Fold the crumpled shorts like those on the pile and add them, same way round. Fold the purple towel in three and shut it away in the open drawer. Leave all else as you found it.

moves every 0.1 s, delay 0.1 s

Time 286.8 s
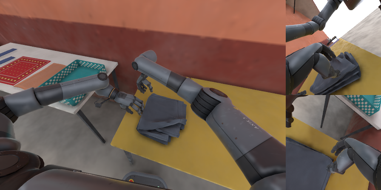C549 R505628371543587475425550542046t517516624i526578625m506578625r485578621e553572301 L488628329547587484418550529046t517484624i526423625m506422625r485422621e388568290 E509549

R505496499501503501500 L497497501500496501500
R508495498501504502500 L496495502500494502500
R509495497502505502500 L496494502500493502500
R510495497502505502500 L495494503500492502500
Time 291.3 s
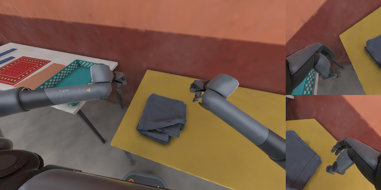C549 R570613348501600509516491598051t517513624i527580625m506581625r484581621e615589246 L466613364502600509484509402051t517487624i527420625m506419625r484420621e384560287 E509549

B497500483
B495500476
L502499500 B494500470
R502500499 B493500465
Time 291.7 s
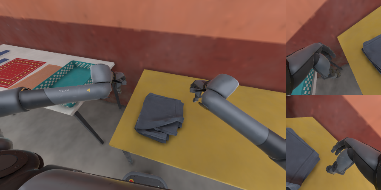C549 R570613347501600508516491598051t517513624i527580625m506581625r484581621e615589245 L467614364502600509484509402051t517487624i527420625m506419625r484420621e384560287 E509549

B492500459
B490500454
B489501449
R500499499 B488501444
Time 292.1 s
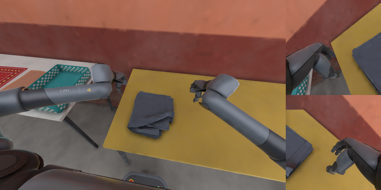C549 R571613347501600508516491598051t517513624i527580625m506581625r484581621e615589245 L467613364502600509484509402051t517487624i527420625m506419625r484420621e384560287 E509549

B487501439
L501500500 B486501435
B486501431
R501500499 B485501427
